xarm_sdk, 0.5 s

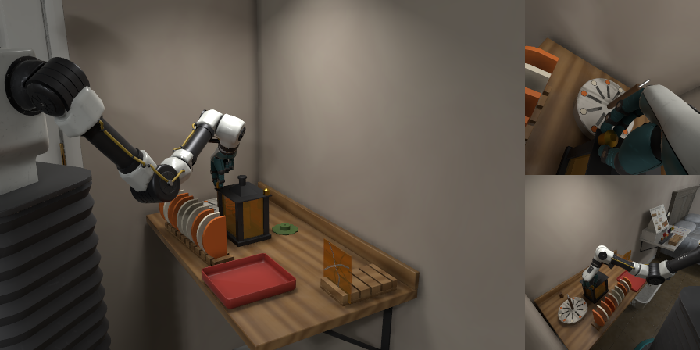R 556 -257 171, -1 0 -100, 72 69 -1, 13, tips 14 32 124, 24 59 126, 6 61 125, -11 43 56, -22 42 51. Base. Camera -753 -986 666, 87 38 -30, 40 -92 -1
arm.set_servo_cartesian([556.4, -257.3, 170.7, -179.3, -0.5, 133.9])
arm.set_gripper_position(117)
arm.move_thumb(14.3, 31.7, 124.2)
arm.move_index(24.1, 59.1, 125.5)
arm.move_middle(5.9, 60.8, 125.3)
arm.move_ring(-10.6, 43.3, 55.9)
arm.move_little(-22.2, 41.9, 51.0)
base.move(0.0, 0.0, 0.0)

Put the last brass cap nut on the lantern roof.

arm.set_servo_cartesian([557.2, -257.6, 172.9, -179.7, 0.0, 75.0])
arm.set_gripper_position(3)
arm.move_thumb(15.9, 41.7, 121.3)
arm.move_index(22.6, 52.6, 123.4)
arm.move_middle(5.7, 53.8, 122.4)
arm.move_ring(-10.8, 43.5, 55.5)
arm.move_little(-21.8, 41.9, 51.1)
